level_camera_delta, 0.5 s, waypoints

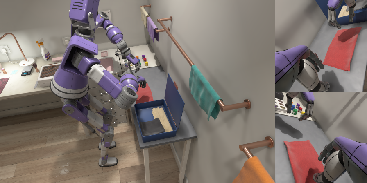R -47 930 1118, 4 100 7, 64 -7 77, 36, tips 15 22 125, 21 72 125, 4 72 125, -12 73 121. L -92 920 1337, -4 100 4, -87 -5 49, 36, tips 15 -21 125, 21 -72 125, 4 -72 125, -12 -73 122. Base. Camera 1757, -4 65 76, 100 6 0

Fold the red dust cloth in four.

R511505519496464507499r500500500 L507499520504517509500t500500500i500500500 B500500500
